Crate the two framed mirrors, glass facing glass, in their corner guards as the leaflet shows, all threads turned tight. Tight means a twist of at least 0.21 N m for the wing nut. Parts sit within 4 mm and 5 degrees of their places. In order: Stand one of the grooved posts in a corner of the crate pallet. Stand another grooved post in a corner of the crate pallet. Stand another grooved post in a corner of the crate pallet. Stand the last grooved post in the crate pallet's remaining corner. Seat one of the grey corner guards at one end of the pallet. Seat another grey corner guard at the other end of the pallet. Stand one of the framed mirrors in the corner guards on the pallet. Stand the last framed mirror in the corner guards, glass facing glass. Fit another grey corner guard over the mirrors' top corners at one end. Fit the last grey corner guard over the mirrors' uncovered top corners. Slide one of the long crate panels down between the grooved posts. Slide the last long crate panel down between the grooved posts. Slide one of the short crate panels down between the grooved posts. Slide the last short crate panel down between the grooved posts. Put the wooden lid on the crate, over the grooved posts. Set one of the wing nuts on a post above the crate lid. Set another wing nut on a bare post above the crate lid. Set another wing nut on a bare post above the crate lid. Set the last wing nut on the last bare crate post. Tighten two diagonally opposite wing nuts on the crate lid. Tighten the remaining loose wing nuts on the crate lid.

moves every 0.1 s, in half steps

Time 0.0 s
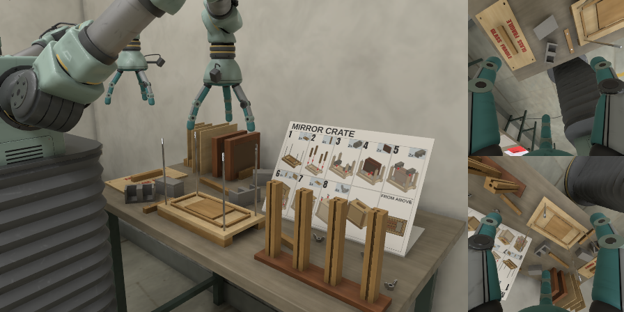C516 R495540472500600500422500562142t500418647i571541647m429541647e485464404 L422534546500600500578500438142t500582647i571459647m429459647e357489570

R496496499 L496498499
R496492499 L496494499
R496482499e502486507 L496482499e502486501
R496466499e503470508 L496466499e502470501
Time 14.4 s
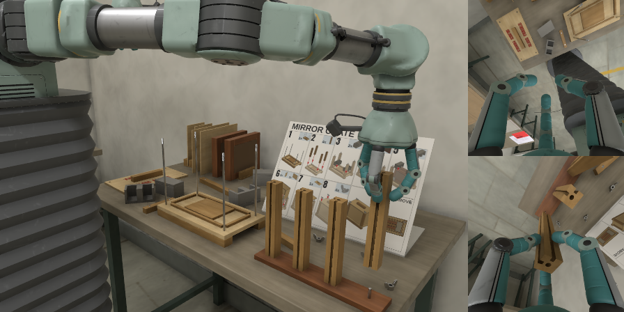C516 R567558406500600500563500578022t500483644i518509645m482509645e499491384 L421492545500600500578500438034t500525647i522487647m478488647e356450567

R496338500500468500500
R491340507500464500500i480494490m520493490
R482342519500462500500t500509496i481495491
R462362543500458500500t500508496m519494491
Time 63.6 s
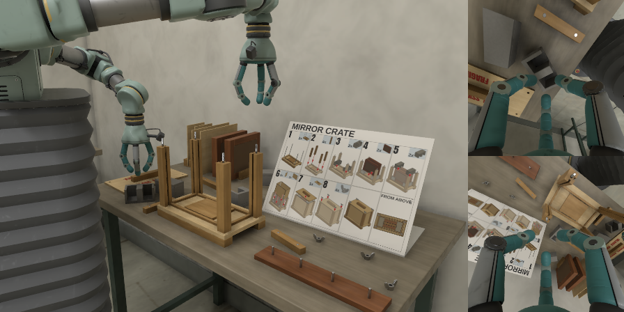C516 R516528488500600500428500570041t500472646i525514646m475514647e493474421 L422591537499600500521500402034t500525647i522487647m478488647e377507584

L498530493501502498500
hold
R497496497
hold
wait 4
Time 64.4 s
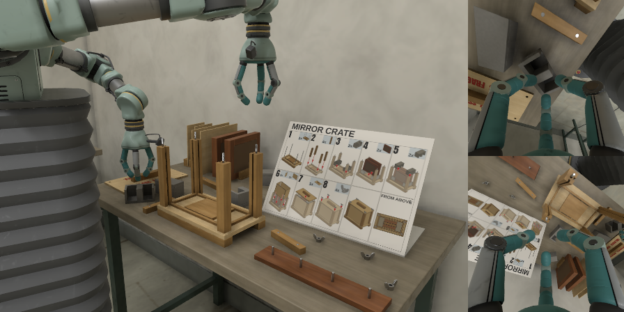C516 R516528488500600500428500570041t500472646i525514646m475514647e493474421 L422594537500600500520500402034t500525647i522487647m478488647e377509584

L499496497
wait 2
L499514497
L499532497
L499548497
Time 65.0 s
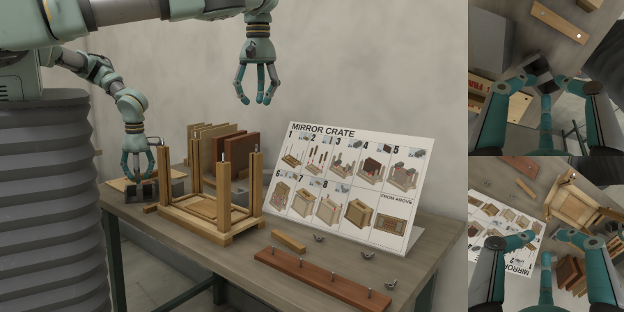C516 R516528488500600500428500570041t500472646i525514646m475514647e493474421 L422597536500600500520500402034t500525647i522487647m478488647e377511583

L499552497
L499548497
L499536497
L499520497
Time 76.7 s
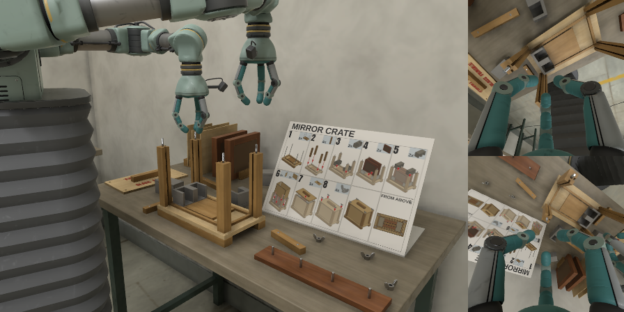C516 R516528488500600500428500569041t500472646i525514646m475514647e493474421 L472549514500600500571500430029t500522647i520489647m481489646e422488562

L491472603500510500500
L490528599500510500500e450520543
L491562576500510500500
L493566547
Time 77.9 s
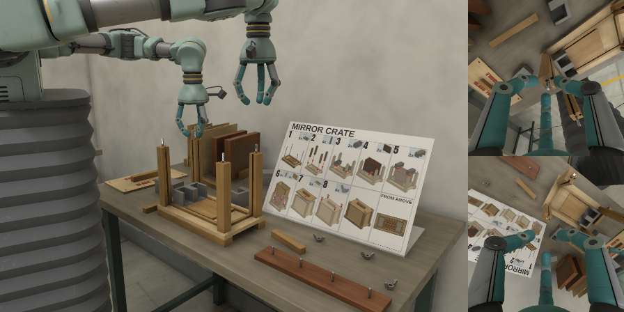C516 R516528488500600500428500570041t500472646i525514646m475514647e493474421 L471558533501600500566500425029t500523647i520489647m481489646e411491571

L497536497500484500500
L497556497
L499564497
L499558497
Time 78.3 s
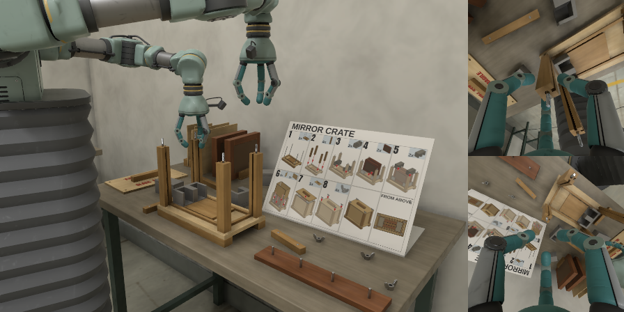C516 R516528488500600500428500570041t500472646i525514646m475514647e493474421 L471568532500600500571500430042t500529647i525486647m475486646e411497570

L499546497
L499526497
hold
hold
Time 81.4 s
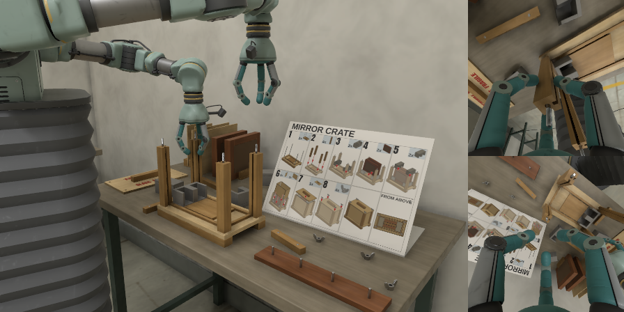C516 R516528488500600500428500569041t500472646i525514646m475514647e493474421 L471571532500600500573500431031t500523646i521490646m478489646e412501570

L498410499t500507500i504496500m496496500
L494386504500496500500t500505500m498497500
L476386534500480500500m499499501
L455402568500460500500
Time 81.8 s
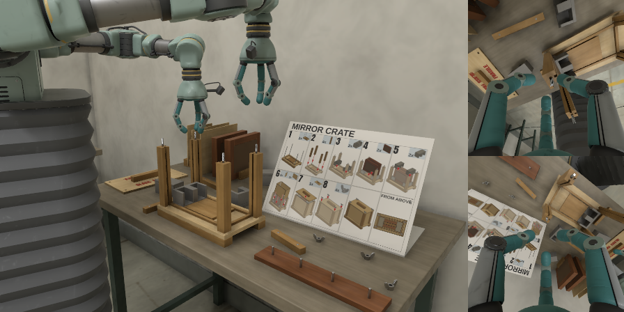C516 R516528488500600500428500569041t500472646i525514646m475514647e493474421 L469553536501600500577499436040t500528646i524486646m475486646e410490572

L432432605500440500500t500500501
L424462621497430501500
L424510621497422501500
L433556609499418502500
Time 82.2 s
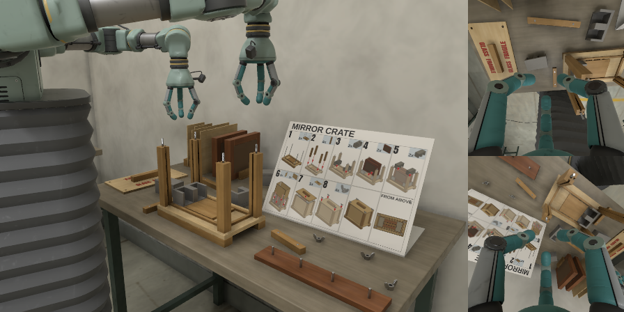C516 R516528488500600500428500570041t500472646i525514646m475514647e493474421 L456549556501600499597499474041t500528647i524486646m475486647e392486581

L448600587501418503500
L461626564502420501500
L469642548502424501500
L472644541502428501500
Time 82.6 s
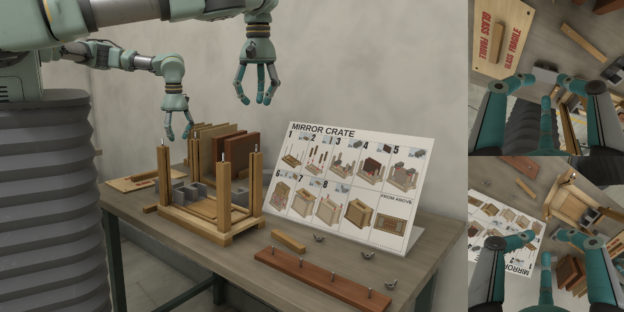C516 R516528488500600500428500570041t500472646i525514646m475514647e493474421 L449572569500600500597500523041t500528647i524486646m475486647e382499584

L475632538500434500500
L477614532501442498500
L483586523501456498500
L488558515501470498500
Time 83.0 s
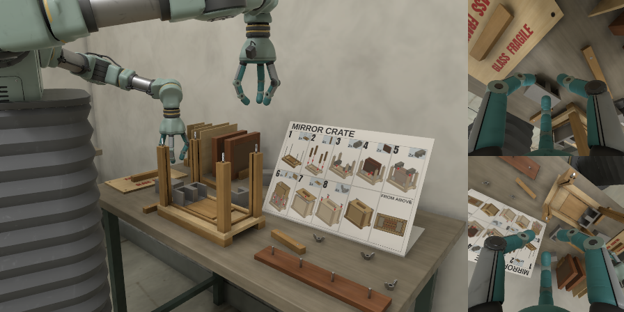C516 R516528488500600500428500570041t500472646i525514646m475514647e493474421 L446591575500600499584500554041t500528647i524486646m475486647e378511583

L493528506501484498500
hold
hold
L499496497502500501500
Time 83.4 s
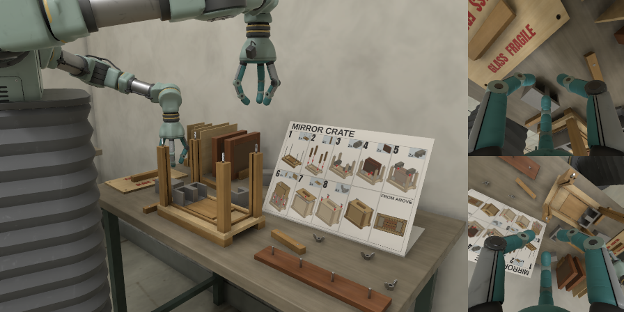C516 R516528488500600500428500570041t500472646i525514646m475514647e493474421 L445594575501600499582500558041t500528647i524486646m475486647e377514583

hold
hold
B500500499
B501501492
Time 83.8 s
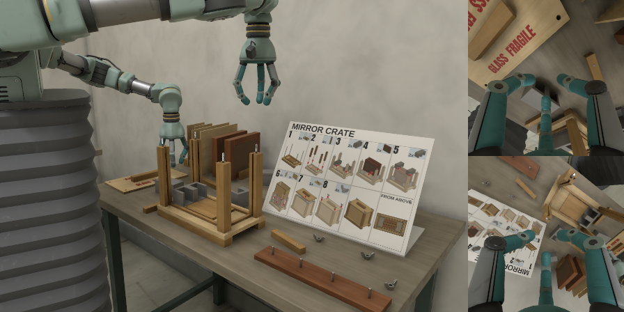C516 R516528488500600500428500570041t500472646i525514646m475514647e493474421 L446594575500600500582500558041t500528647i524486646m475486647e378514582

B503502479
B506504463
L501498496 B509505450
B510506439
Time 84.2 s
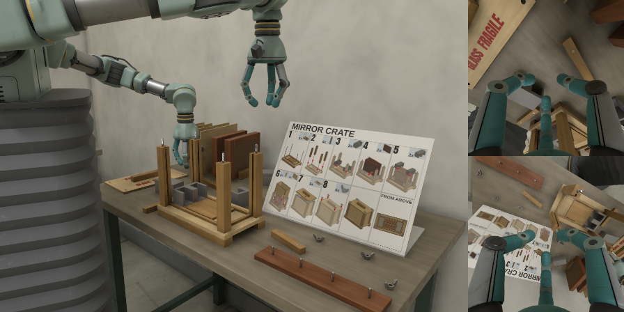C516 R522528473500600500437500578041t500472646i525514646m475514647e491474412 L462594569501600500588499548041t500528647i524486646m475486647e393514584

B511507431
B512507426
B513507425
B512507429
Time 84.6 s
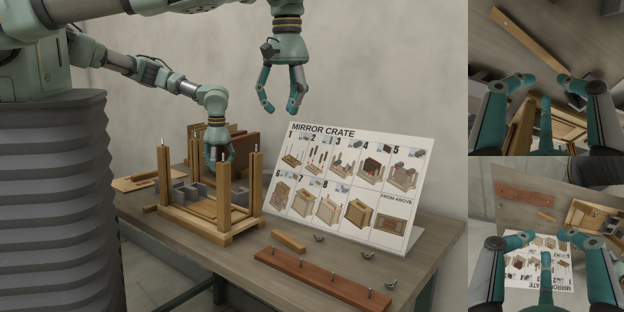C516 R529528446500600500455500589041t500472646i525514646m475514647e485474392 L490594551500600500596500528041t500528647i524486646m475486647e425514581

B511507435
B509505444
B507504457
B504503472
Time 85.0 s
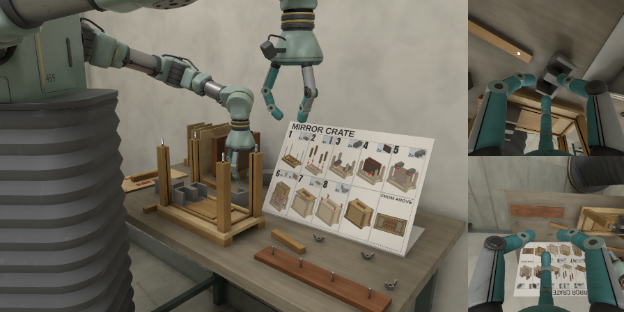C516 R530528426500600500468500595041t500472646i525514646m475514647e478474378 L507594536500600500599500513041t500528647i524486646m475486647e449514574

B502501487
hold
hold
hold
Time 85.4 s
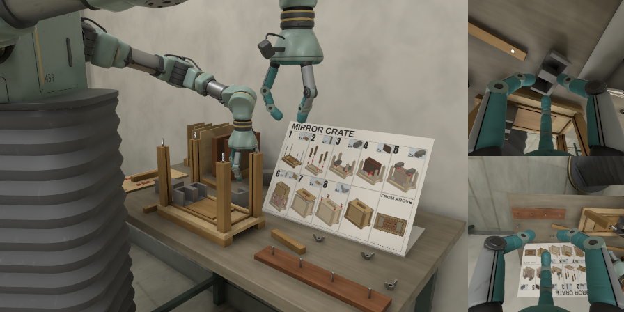C516 R529528424500600500470500595041t500472646i525514646m475514647e477474376 L508594534500600500599500512041t500528647i524486646m475486647e452514573

hold
L496496499t500497500i498501501m503501500
L494494500t500496499i497502500m504502499
Lt500490496i489506496m512507495
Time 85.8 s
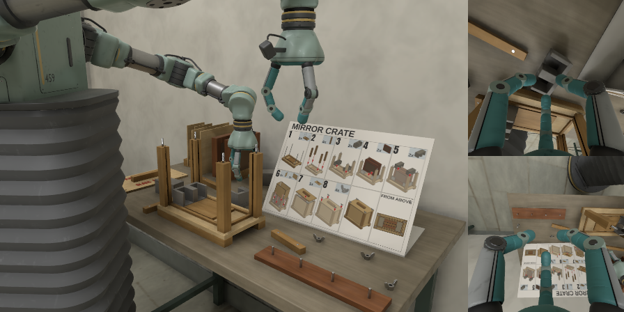C516 R530528424500600500470500595041t500472646i525514646m475514647e477474376 L508594535500600500599500512035t500525646i523487647m478487646e452514573

Lt500497499i496502499m504502499
Lt500501501i501499501m499499501
hold
hold
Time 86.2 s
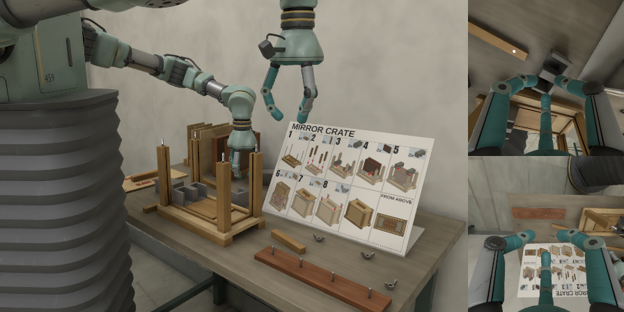C516 R530528424500600500470500595041t500472646i525514646m475514647e477474376 L508594535500600500599500512033t500524647i521488647m479488646e452513573

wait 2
L497496497m499500500
hold
L498496495
hold
L497498497
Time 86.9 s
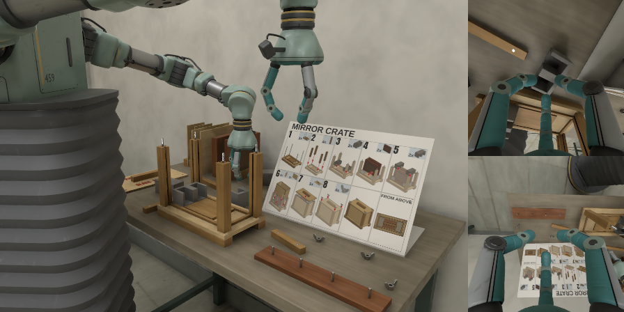C516 R530528424500600500470500595041t500472646i525514646m475514647e477474376 L508594534500600500599500512034t500525647i522487647m478488646e452513573

hold
hold
L498512499
L500530500
L498548499
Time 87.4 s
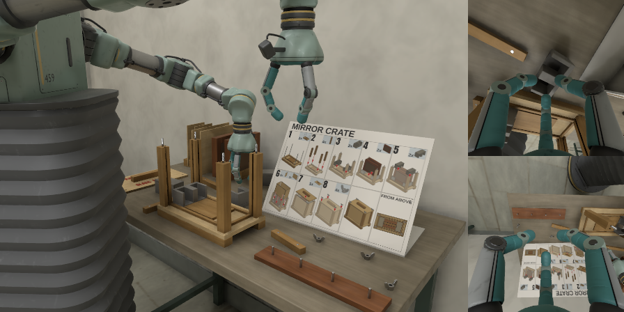C516 R530528424500600500470500595041t500472646i525514646m475514647e477474376 L508597535500600500599500512034t500525647i522487647m478488646e452515573

L499552497
L497548497
L499534497
L498518499
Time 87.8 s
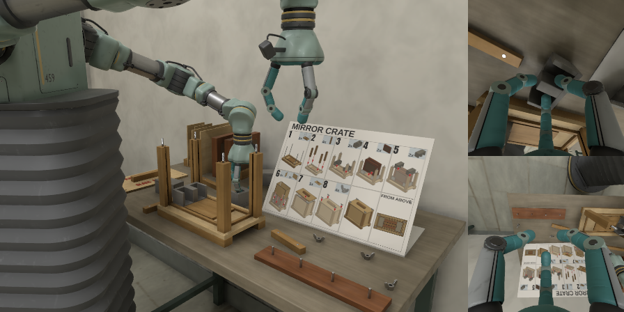C516 R530528424500600500470500595041t500472646i525514646m475514647e477474376 L508605535500600500599500512034t500525647i522487647m478488646e452520570

hold
hold
hold
Lt500496500i496502500m503502500
Lt500495500i495503500m504502500
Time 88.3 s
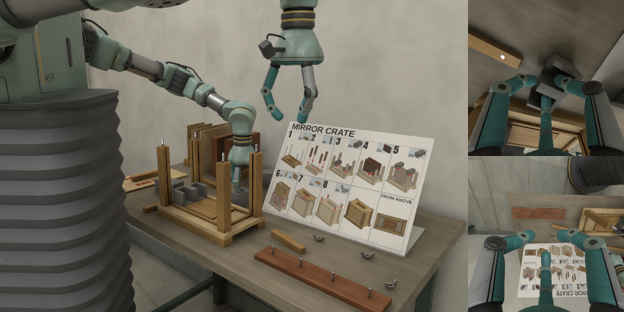C516 R530528424500600500470500595041t500472646i525514646m475514647e477474376 L508606535500600500599500512031t500523647i520488647m479488646e452520570

Lt500495500m504502500
Lt500495500i495503500m504502500
Lm504502500
Lt500497499i496502498m503502499
Lt500494497i492505495m507504496
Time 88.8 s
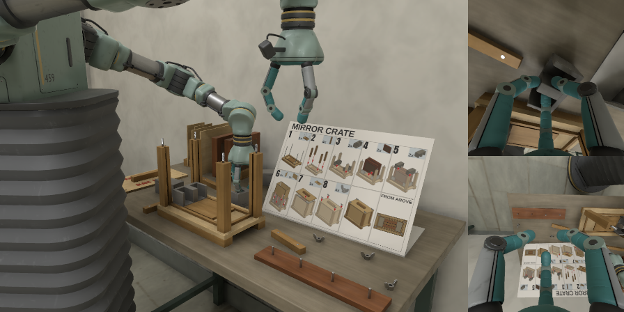C516 R530528424500600500470500595041t500472646i525514646m475514647e477474376 L508606535500600500599500512023t500519647i517490647m483490647e452520570

Lt500491495i488507493m511506494
L497494497m511506494
L496474494
L493446485500498500500i490506495
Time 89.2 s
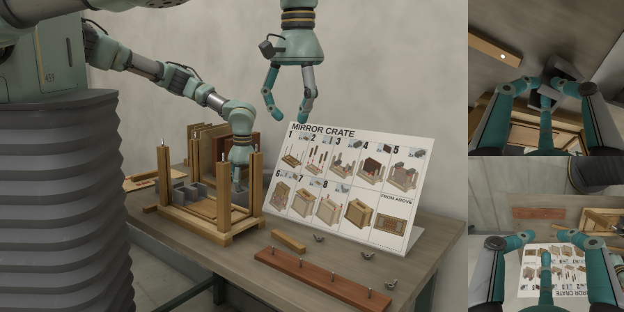C516 R530528424500600500470500595041t500472646i525514646m475514647e477474376 L508605534500600500599500512020t500517646i515491646m484490646e452520570

L486416463500496500500
L478396434500494500500
L471382414500492500500
L468376404500490500500t500492496i489506494m511507494
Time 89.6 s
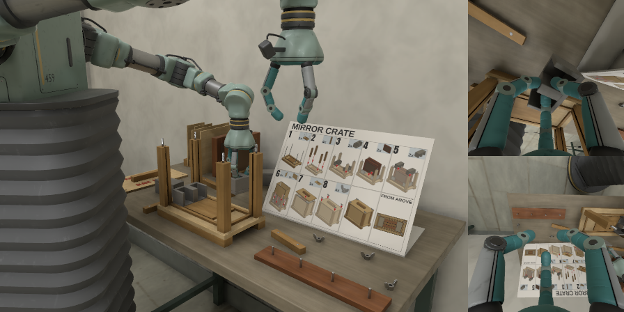C516 R530528424500600500470500595041t500472646i525514646m475514647e477474376 L505589525501600500599499515020t500517646i515491646m484490646e454513572

L467374402501490503500t500490495i487507493m512508493
L467374402501490503500t500489495i486508492m514509492
L467374402499490502500
L465376401500490500500
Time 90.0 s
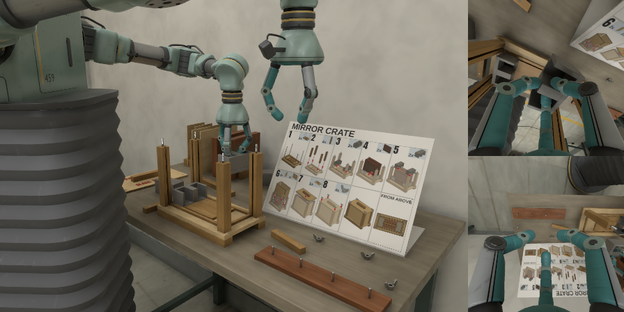C516 R530528424500600500470500595041t500472646i525514646m475514647e477474376 L500567508500600500598500522019t500517646i515491645m484491645e461504567

L465378399500490500500
L464396403499492502500
L473464424499494502500
L482542452499496502500
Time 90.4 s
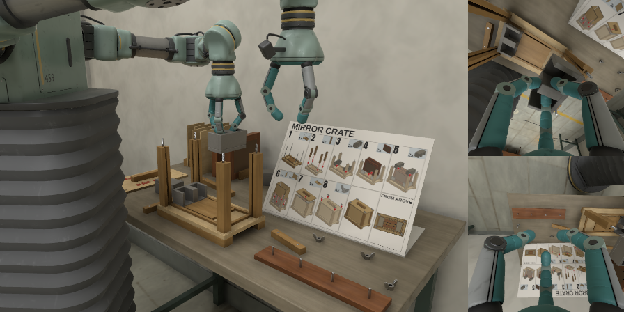C516 R530528424500600500470500595041t500472646i525514646m475514647e477474376 L494550491501600500596499527019t500517646i515491645m484491645e470496557

L491602479
L494620493
L496624499
L498622499
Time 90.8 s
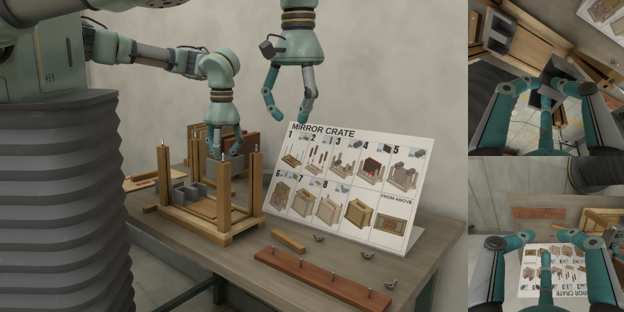C516 R530528424500600500470500595041t500472646i525514646m475514647e477474376 L493569489500600500596501528019t500517646i515491645m484491645e469509555

L502618494
L509608488
L509588486
L509562488
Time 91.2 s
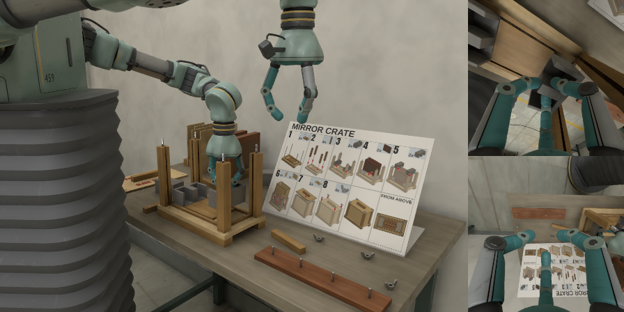C516 R530528424500600500470500595041t500472646i525514646m475514647e477474376 L495589487499600500596501528019t500517646i515491645m484491645e467520552

L505532493
L501512496
hold
hold
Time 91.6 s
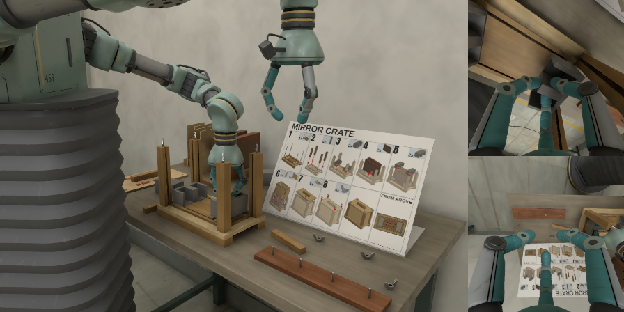C516 R530528424500600500470500595041t500472646i525514646m475514647e477474376 L496594487500600500596500528019t500517646i515491645m484491645e467523550

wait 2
L499500497i487508494m514509492
L501506496500502500500
L501508496
L501510498
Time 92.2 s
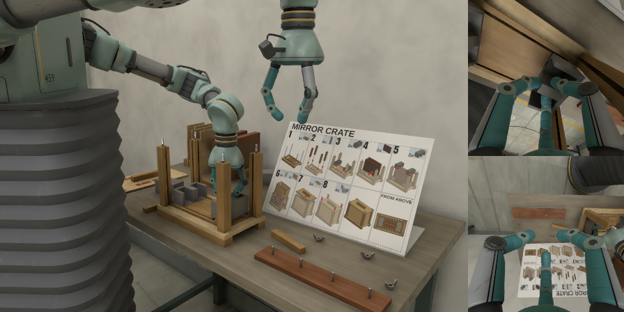C516 R530528424500600500470500595041t500472646i525514646m475514647e477474376 L496595486500600499596500527019t500517646i515492646m484491645e467524550

L498510499
L498510499
L498510499
L498496499
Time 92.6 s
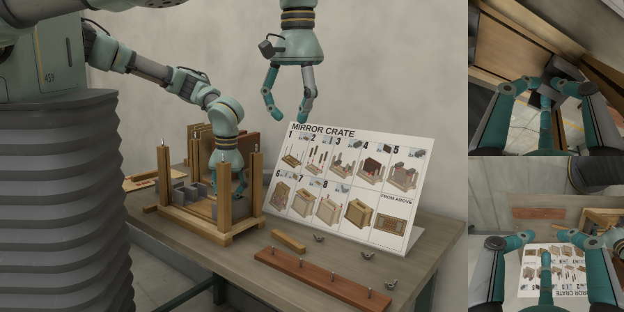C516 R529528424500600500470500595041t500472646i525514646m475514647e477474376 L496597486500600499596500527019t500517646i515491646m485491645e467525549

L499492497i486509492m513510493
L499492497
hold
hold
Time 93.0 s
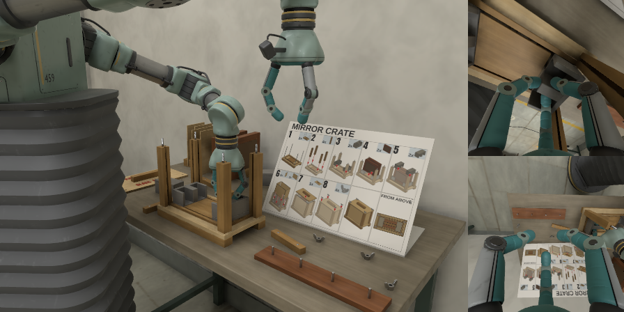C516 R530528424500600500470500595041t500472646i525514646m475514647e477474376 L496596486500600499596500527019t500517646i515492646m484491645e467524549

hold
L496490499t500493497i491505495m509507495
L496484499
L498484499
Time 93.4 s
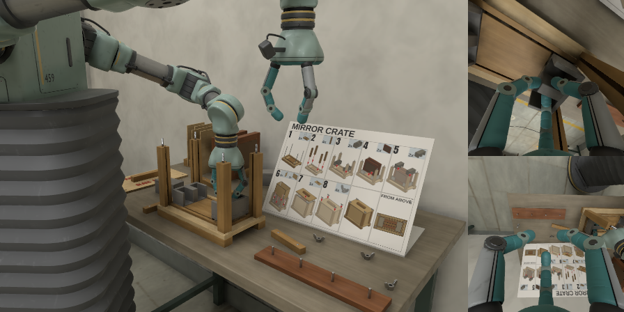C516 R530528424500600500470500595041t500472646i525514646m475514647e477474376 L496595486500600499596500527020t500518646i515492646m484491645e467524549

Lt500492496
hold
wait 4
L497498501
hold
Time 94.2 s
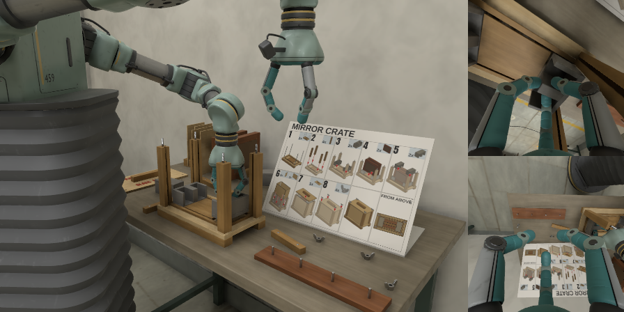C516 R530528424500600500470500595041t500472646i525514646m475514647e477474376 L496594486500600499596500527020t500518646i515492646m484492645e467523550

hold
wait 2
L496502499
L496506500
L496510500
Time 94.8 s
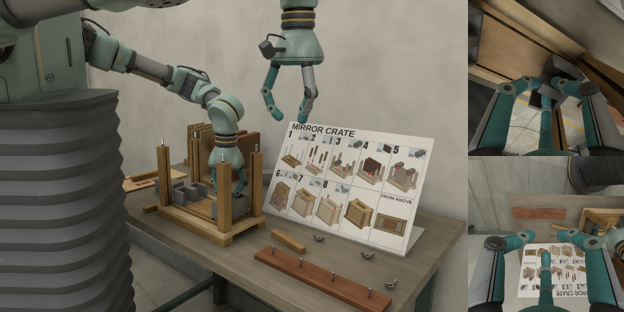C516 R530528424500600500470500595041t500472646i525514646m475514647e477474376 L496595486500600499596500527020t500518646i515492646m484492645e467524550

L497510501
L498508499
L498508499
L498508499
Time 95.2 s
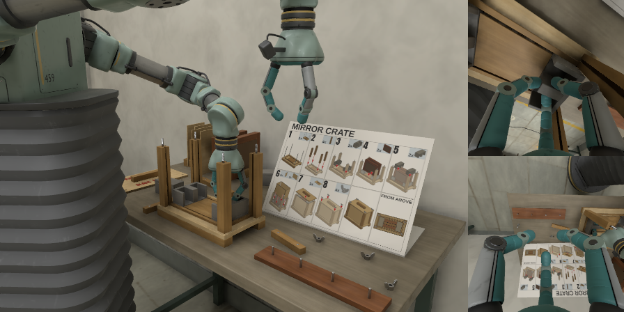C516 R530528424500600500470500595041t500472646i525514646m475514647e477474376 L496598487500600500596500527020t500518646i515492646m484492645e467525550

L496508499
L496506499
L498496499t500491496i491506495
L498496499t500490496m510507494
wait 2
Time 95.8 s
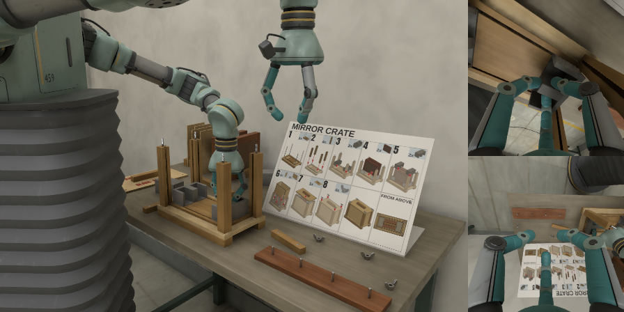C516 R530528424500600500470500595041t500472646i525514646m475514647e477474376 L496598487500600500596500527019t500518646i515492646m484491645e467525549

hold
hold
Lt500493497i493505496m508506496
Lt500498499i498502499m503502499
Lt500501500i501500500m499500500
Lt500502500i502499500m498499500
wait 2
L496494499
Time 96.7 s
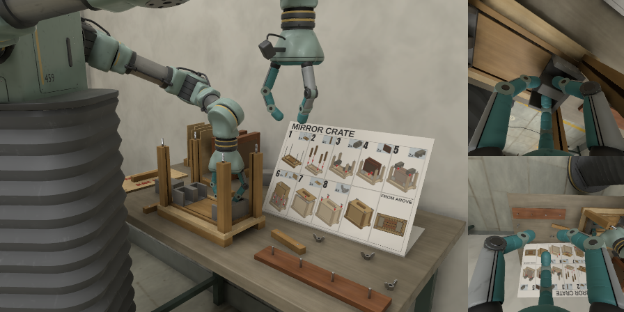C516 R530528424500600500470500595041t500472646i525514646m475514647e477474376 L496598487500600499596500527024t500520646i517491646m481490646e467525549

L496476500
L492450503
L486416510
L482390514t500501500i501499500
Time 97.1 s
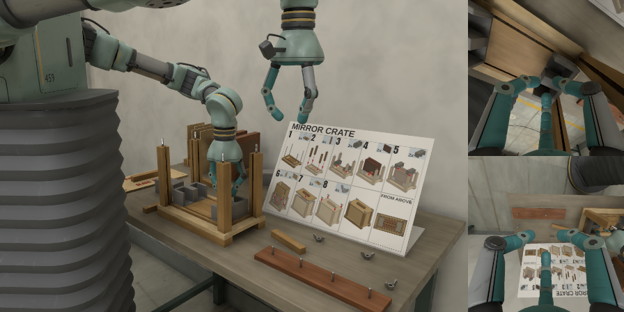C516 R530528424500600500470500595041t500472646i525514646m475514647e477474376 L495589488500600499596500527024t500520646i517491646m481490646e467521551

L484370513i502499501m500499501
L490362509502502501500t500502501i502498501
L498362516502506501500m499499501
L503376537502510501500
